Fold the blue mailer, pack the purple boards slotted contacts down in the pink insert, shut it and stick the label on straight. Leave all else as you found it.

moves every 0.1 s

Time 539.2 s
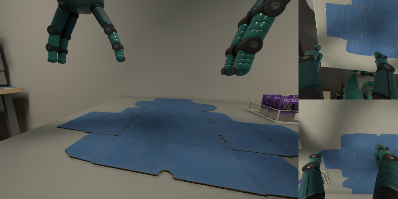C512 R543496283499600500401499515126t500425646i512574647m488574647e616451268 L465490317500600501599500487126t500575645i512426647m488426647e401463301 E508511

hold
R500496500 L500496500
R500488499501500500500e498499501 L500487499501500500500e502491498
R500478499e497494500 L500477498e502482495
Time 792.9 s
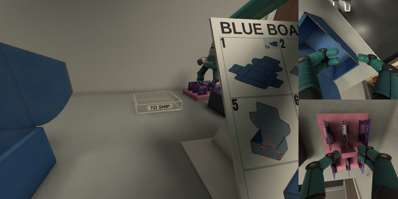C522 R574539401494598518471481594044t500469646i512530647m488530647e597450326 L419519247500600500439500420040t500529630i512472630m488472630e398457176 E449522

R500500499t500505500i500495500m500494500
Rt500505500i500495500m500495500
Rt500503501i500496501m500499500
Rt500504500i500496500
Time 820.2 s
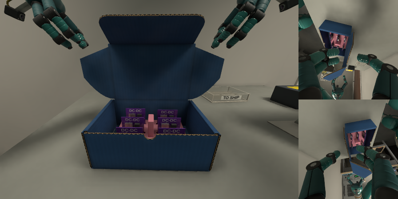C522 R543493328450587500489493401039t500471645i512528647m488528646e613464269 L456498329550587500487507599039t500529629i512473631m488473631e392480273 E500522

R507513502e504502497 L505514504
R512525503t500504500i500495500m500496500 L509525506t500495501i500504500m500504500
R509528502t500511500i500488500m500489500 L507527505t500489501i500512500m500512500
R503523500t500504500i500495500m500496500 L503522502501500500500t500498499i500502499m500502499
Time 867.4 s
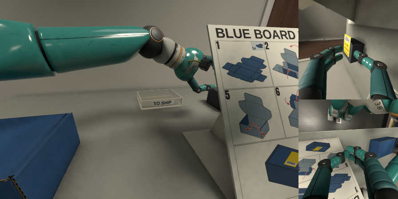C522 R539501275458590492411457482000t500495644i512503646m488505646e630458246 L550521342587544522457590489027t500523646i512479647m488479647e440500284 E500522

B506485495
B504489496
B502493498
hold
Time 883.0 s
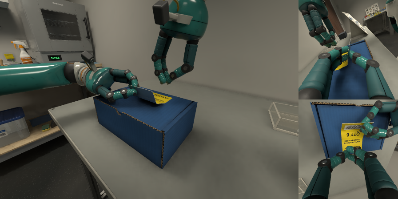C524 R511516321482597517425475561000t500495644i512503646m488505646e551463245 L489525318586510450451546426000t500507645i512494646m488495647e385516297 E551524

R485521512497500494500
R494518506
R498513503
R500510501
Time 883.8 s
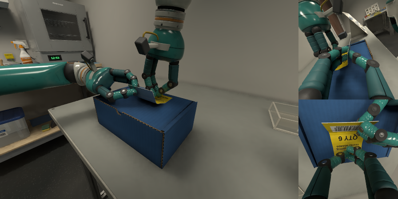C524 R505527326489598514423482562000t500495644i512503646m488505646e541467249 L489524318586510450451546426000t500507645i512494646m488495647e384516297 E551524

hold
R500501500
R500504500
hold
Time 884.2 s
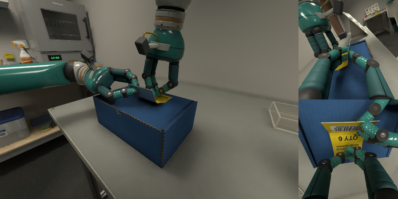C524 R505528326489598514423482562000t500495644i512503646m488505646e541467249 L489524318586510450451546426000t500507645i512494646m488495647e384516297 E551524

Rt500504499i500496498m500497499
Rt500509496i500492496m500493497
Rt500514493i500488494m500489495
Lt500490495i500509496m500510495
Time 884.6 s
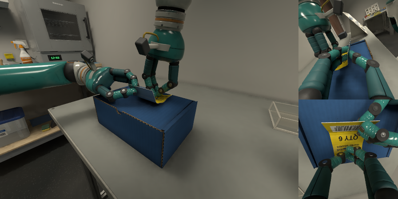C524 R505528326489598514423482562000t500497644i512503646m488503645e541467249 L489524318586510450451546426000t500507645i512494646m488495647e384516297 E551524

R500502500 Lt500496499i500503499m500503499
Lt500501500i500499500m500499500
Lt500502500i500498500m500498500
Lt500503500i500497500m500497500
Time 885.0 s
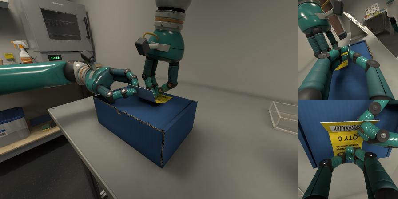C524 R505528326488598514424482562000t500498644i512502646m488503645e541467249 L489524318586510450451546426000t500508645i512493647m488494647e384516297 E551524

Lt500504500i500496500m500496500
Lt500508500i500493500m500492500
Lt500509500
Lt500508500
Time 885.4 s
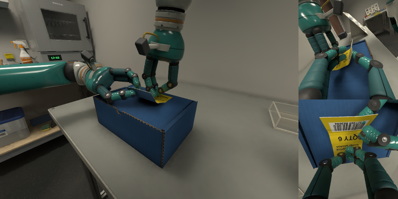C524 R505528326488598514424482562000t500498644i512502646m488503645e541467249 L489524318586510450451546426011t500515645i512487647m488487647e384516297 E551524

Lm500498500
Lt500508500i500495500m500495500
L499500499t500512500i500490500m500491500
L498500497t500512500i500491500
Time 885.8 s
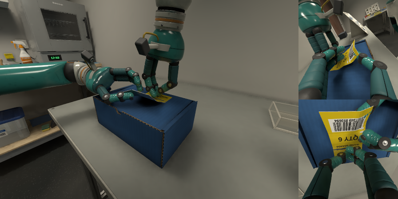C524 R505528326488598514424482562000t500498644i512502646m488503645e541467249 L490524318586511450451546426021t500522645i512484647m488483647e384516297 E551524

L496500495t500510500
L496500495
L496500496t500501500
L497500497t500494500
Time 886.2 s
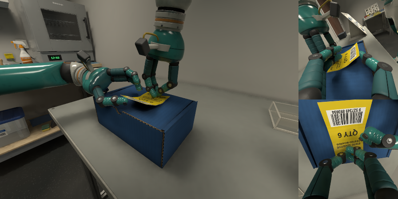C524 R505528326489598514423482562000t500498643i512502646m488503645e541467249 L488524316586510450451546426039t500533645i512476647m488477647e383516295 E551524

L498500498t500493501
hold
Lt500497500
hold
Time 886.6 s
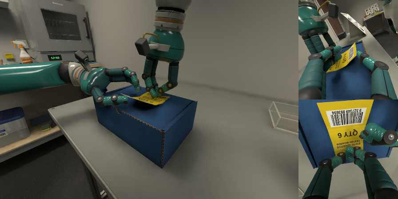C524 R505528326489598514423482562000t500498643i512502646m488503645e541467249 L487524315586510450451546426033t500526646i512476647m488477647e383515294 E551524

hold
R501501500 L500501501
R502501501 L500501502
R503501501 L500500503
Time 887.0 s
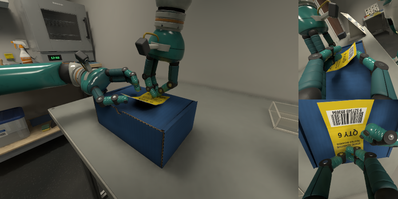C524 R506528326489598514423482562000t500498643i512502646m488503645e541467249 L487525316586510450451546426032t500525645i512476647m488477647e383516294 E551524

R503501501 L500499503
L500500503
R502502501 L500500503
hold
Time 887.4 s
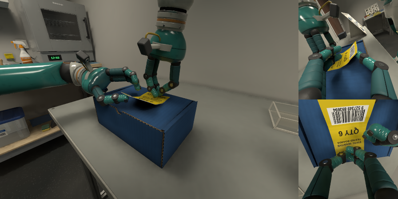C524 R506528326489598514423482562000t500498643i512502646m488503645e541467249 L487524317586510450451546426032t500525645i512476647m488477647e383515295 E551524

L501500501
hold
hold
L501500499500498500500t500496500i500504500m500505500
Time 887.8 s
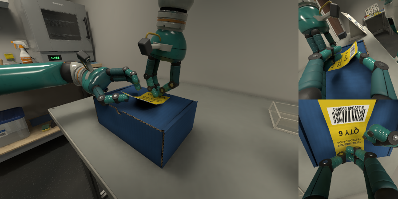C524 R506528326488598514423482562000t500498643i512502646m488503645e541467249 L487524317586510450451546426032t500525645i512476647m488477647e383516295 E551524

L502500498500496500500t500495500i500505500
L502500497499495500500t500495500i500505500
L502500497499495500500t500497499i500503499m500503499
Lt500499500i500501500m500501500
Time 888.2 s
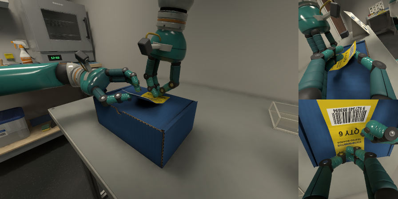C524 R507528326488598514423482562000t500498643i512502646m488503645e541467249 L488524316589510455456546423023t500520645i512481647m488481647e382516292 E551524

hold
hold
Lt500496500i500505500m500506500
hold
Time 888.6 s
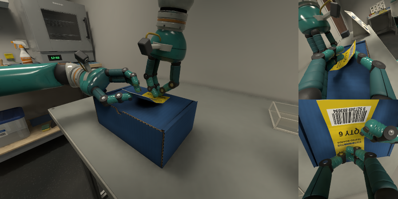C524 R507528326488598514423482562000t500498643i512502646m488503645e541467249 L488524316589510456457546422017t500518645i512483647m488484647e381516291 E551524

Lt500495500i500505500m500506500
Lt500496500i500505500m500506500
Lt500496500i500505500m500506500
Lt500496500i500505500m500506499
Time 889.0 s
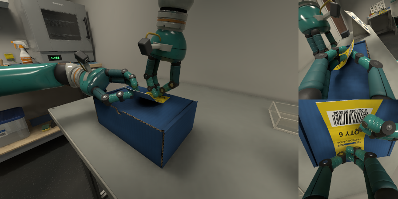C524 R507528326488598514423482562000t500498643i512502646m488503645e541467249 L488524316589510456457546422006t500513645i512489647m488491647e381516291 E551524

Lt500496500i500505500m500506499
Lt500496500i500505500m500504500
Lt500496500i500505500
Lt500495500m500501500
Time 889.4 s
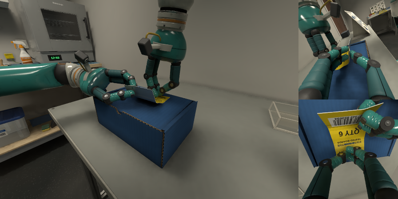C524 R507528326488598514423482562000t500498643i512502646m488503645e541467249 L488524316589510456457546422000t500510646i512493647m488494647e381516291 E551524

Lt500498499i500502499m500503499
Lt500495497i500504497m500506497
Lt500492495i500507496m500509495
hold
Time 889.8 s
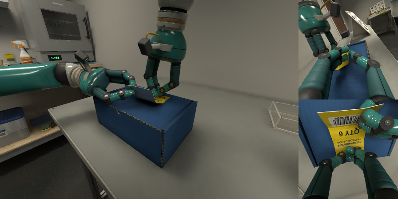C524 R506528326488598514423482562000t500498643i512502646m488503645e541467249 L488524316589510456457546422000t500509645i512494646m488495647e381516291 E551524

Lt500491496m500508496
Lm500508497
hold
hold
hold
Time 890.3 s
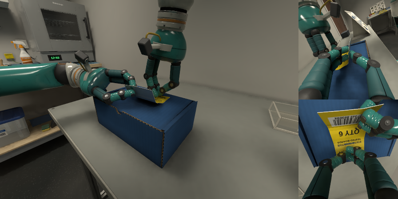C524 R506528326488598514423482562000t500498643i512502646m488503645e541467249 L489524316589510456457546422000t500508645i512495646m488495647e381516291 E551524

L500500501500501500500
L499500502500503500500
L499500502500504500500
L499500503500504500500
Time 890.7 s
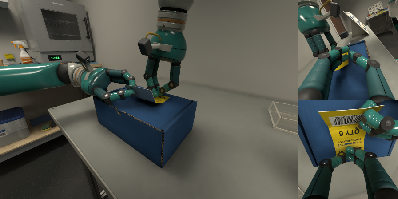C524 R507528326488598514423482562000t500498643i512502646m488503645e541467249 L488524316588510454455546424000t500508645i512495646m488495647e382516293 E551524

L499500503500504500500
L499500503500503500500
hold
hold
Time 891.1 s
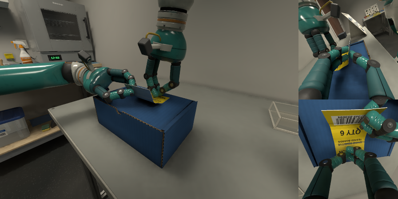C524 R507528326488598514423482562000t500498643i512502646m488503645e541467249 L488524317586510449451546426000t500508645i512495646m488496646e384516296 E551524

hold
L499501501500501500500
L499501502500502500500
L500500502500503500500
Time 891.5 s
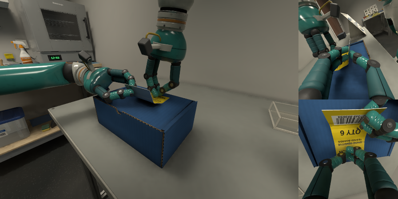C524 R507528326488598514423482562000t500498643i512502646m488503645e541467249 L488524317585510448450546427000t500508645i512495646m488496646e384516296 E551524

L499500502
L500500501500501500500
hold
hold
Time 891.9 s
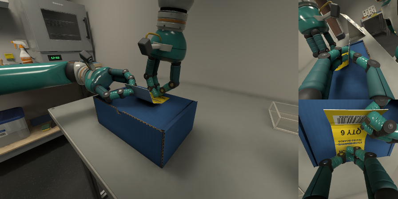C524 R507528326489598514423482562000t500498643i512502646m488503645e541467249 L488524318584510446448546428000t500508645i512495646m488496646e385516298 E551524

R501501501t500510494i500490495m500492496
R502501501t500509495i500491496m500493496 L502500500500498500500
R503501501t500508496i500492497m500494497 L503500500
Rt500507497i500493497 L503500499500498500500
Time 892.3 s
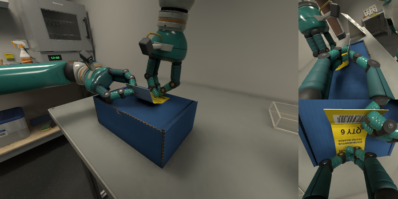C524 R507528326489598514423482562000t500498643i512502646m488503645e541467249 L488524318585510448449546427000t500508645i512494646m488496646e385516297 E551524

R503501501m500494498 L503500500
Rt500507497i500493497m500495498 L502500501
R502502501t500506497 L502500502
R502502501t500505497i500494497m500495498 L502500501
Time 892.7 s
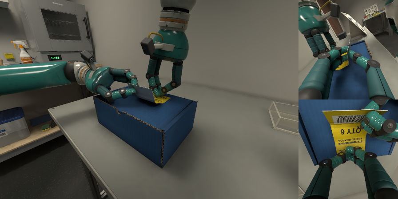C524 R508528327489598514423482562000t500498644i512503646m488504646e541467249 L489524318585510449450546426000t500508645i512494646m488496646e385516297 E551524

R502502501 L502501501
Le499497502
Rt500506497
hold
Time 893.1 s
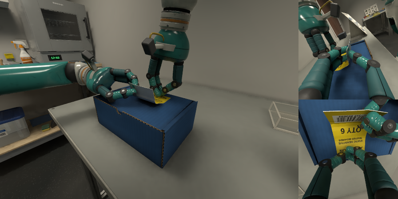C524 R508528327489598514423482562000t500498643i512503646m488504646e541467249 L489524318585510449450546426000t500508645i512494646m488497646e385516298 E551524

L501500500500500501500
L500501501496501504500
L500503501492502508500
L500503501491503509500
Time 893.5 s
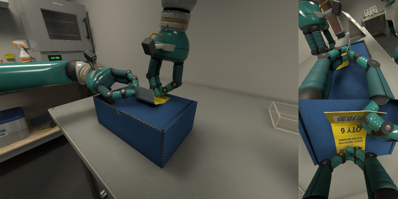C524 R508528327489598514423482562000t500498643i512503646m488504646e541467249 L489525318584512447448540425000t500508645i512494646m488496646e385513300 E551524

L499503502491504509500
L499504502490504510500
L500503502491504509500
L501502501494502505500
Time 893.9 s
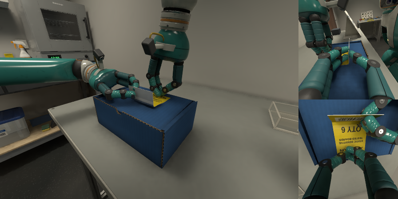C524 R508528327489598514423482562000t500498643i512503646m488504646e541467249 L489526319579516441439521424000t500508645i512494646m488496647e387509306 E551524

hold
L500500500
Li500506498m500509496
R500501500
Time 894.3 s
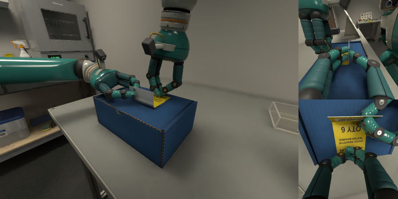C524 R508528327489598514423482562000t500498643i512503646m488504646e541467249 L489527319578516440438516423000t500508645i512494646m488496647e387509306 E551524

R500496498
R499491493
R495492481
R492498471
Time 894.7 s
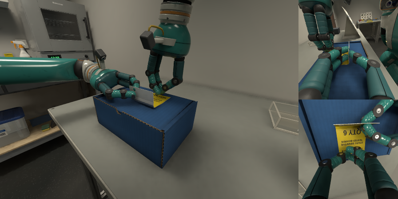C524 R507525323489598514423482562000t500497644i512503646m488504646e547465247 L489527319578516440438517423000t500508645i512494646m488496647e387509306 E551524

R494505478
R497509492
R499509499
R500507500
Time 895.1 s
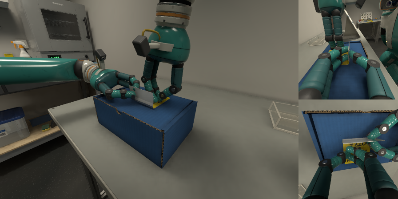C524 R505528317489598514423482562000t500497644i512503646m488504646e552466245 L489527319578516440438517423000t500508645i512494647m488496646e387509306 E551524

R501505500
R501503500
R500497500
R498492501500500499500
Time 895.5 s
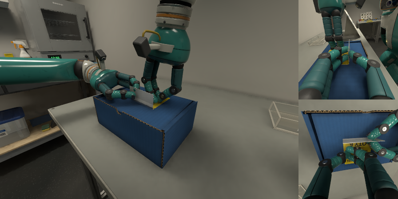C524 R505528317488598514424482562000t500498644i512503646m488504646e552466245 L489527319578516440438517423000t500508645i512494647m488496646e387509306 E551524

R492492504
R487497506e485495505
R489503505
R495507502
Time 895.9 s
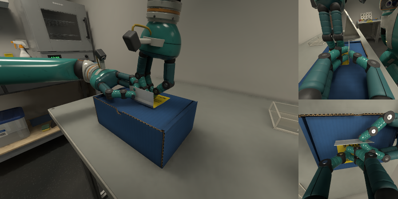C524 R502526319489598514423483562000t500497644i512502646m488504646e547465247 L489527319578516440438517424000t500508645i512495647m488496646e387509306 E551524

R498509501
R498508500
R498506500t500504499i500497499m500497499 Li500504498m500508496
Rt500501500i500499500m500499500
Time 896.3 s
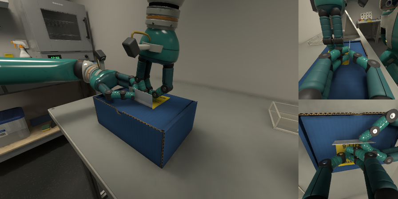C524 R501528319489598515424482562000t500497644i512502645m488504646e547466247 L489527319578516440438516423000t500509645i512496646m488496646e387509306 E551524

Rt500505498i500496498m500496498
Rt500506497i500495498m500495497
R499505500500500500500 Lt500493497i500503499m500506497
R499505499502500502500 Lt500498499i500501500m500502499
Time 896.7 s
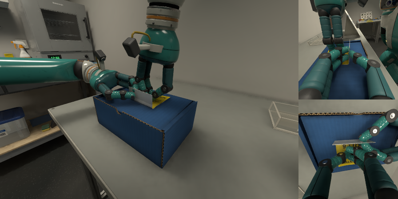C524 R501528319489598514424482562000t500498644i512502645m488504645e547466247 L489527319578516440438516423000t500509645i512495646m488496646e387509306 E551524

R499505499504500504500 L501498499t500501500i500499500m500499500
R499505499504499505500 L500498498t500502500i500498500m500498500
R499505499504499505500 L499499497t500501500i500500499m500499500
L498499497t500502500i500499500m500499500
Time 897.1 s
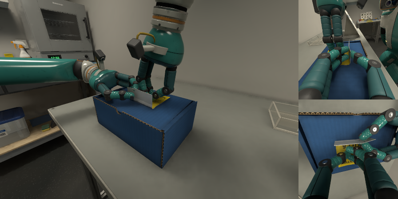C524 R501528319482596520425473560000t500498643i512502645m488504645e553468245 L489527318578516440438517423000t500510645i512493646m488494646e386509306 E551524

L498500497t500504500i500496500m500496500
L498500498t500513500i500486500m500487500
L497500498t500507500i500492500m500494500
L496500497t500515500i500489500m500488500
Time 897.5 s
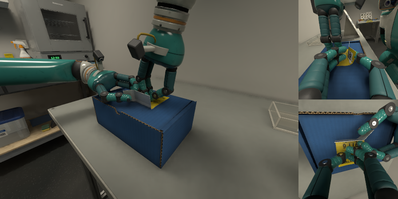C524 R501528319481596521425472560000t500498643i512502646m488504645e553468245 L488527317578516440438517423014t500518645i512488645m488486646e386509305 E551524

L497501498t500510500m500494500
L496502498t500517500i500484501m500490500
L496503497t500510501i500485502m500495500
L498503498i500482501m500492500
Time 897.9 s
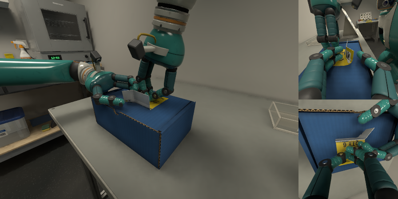C524 R501528319481596521425472560000t500498643i512502646m488504645e554468245 L487528316578516440438517424036t500531645i512478645m488478646e385509304 E551524

L499502499t500498500i500484501
Li500485501
Lt500498500i500487501
hold
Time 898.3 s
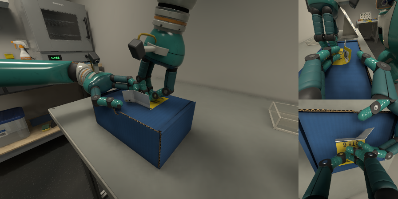C524 R501528319481596521425472560000t500498643i512502646m488504645e554468245 L486528315578516440438517424041t500530645i512471645m488472647e384509303 E551524

R499504500 Li500489502
Lt500497500i500496502m500502500
L501500503i500501502
L499500505t500495500i500503501m500505500
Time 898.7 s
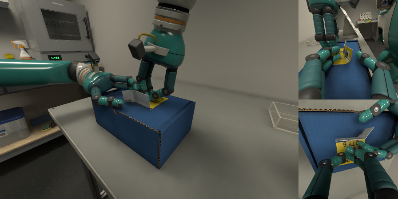C524 R501528319481596521425472560000t500498643i512502646m488504645e554468245 L486528316578516440438517423037t500527645i512472646m488474646e384509303 E551524

L499499506i500504500
L499499506t500496500i500505500m500505500e501495505
L499500505t500497500i500505500m500504500
L501500504t500496500i500504500m500505500
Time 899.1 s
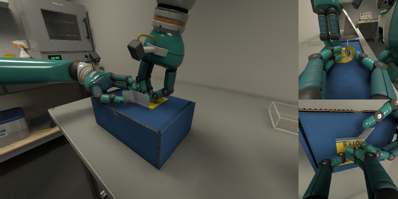C524 R501528319481596521425472560000t500498643i512502646m488504645e553468245 L485528318578516440438517424027t500522645i512477646m488479646e385508304 E551524

L502500503t500496500i500505500
L502500503t500496500i500505500m500505500
L502500503t500496500
L502500503t500496500i500505500m500505500
